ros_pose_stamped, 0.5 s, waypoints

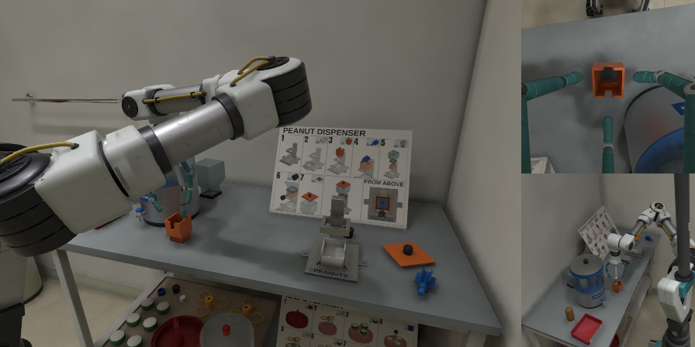R 454 -28 104, 0 -1 -100, 39 92 -1, 79, tips 0 -46 200, 40 23 199, -40 23 200. Base. Camera -64 -648 480, 79 51 -35, 54 -84 -3
pose: {position: {x: 0.4539, y: -0.0278, z: 0.1036}, orientation: {x: 0.199, y: 0.980, z: -0.003, w: 0.002}}
gripper: {position: 0.0791}
thumb: {thumb_x: 0.0000, thumb_y: -0.0462, thumb_z: 0.1995}
index: {index_x: 0.0397, index_y: 0.0229, index_z: 0.1995}
middle: {middle_x: -0.0397, middle_y: 0.0230, middle_z: 0.1998}
base: {forward: 0.0000, left: 0.0000, turn_left: 0.000}

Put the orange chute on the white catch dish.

pose: {position: {x: 0.4500, y: -0.0281, z: 0.0757}, orientation: {x: 0.194, y: 0.981, z: 0.001, w: -0.001}}
thumb: {thumb_x: 0.0000, thumb_y: -0.0463, thumb_z: 0.1995}
index: {index_x: 0.0397, index_y: 0.0229, index_z: 0.1996}
middle: {middle_x: -0.0400, middle_y: 0.0232, middle_z: 0.1998}
